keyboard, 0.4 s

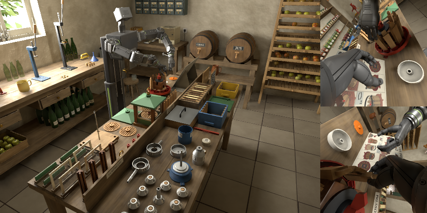R 31 732 2014, 36 88 -31, 68 -1 74, 11, tips 13 27 104, 20 50 105, 5 50 105, -8 36 47, -18 35 43. L 91 728 2155, 0 100 0, -3 0 100, 47, tips 12 -9 105, 20 -68 105, 5 -69 106, -8 -34 56, -18 -33 50. Base. Camera 907, -1 47 88, 100 2 0

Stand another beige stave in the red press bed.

R> f14 w1 x11
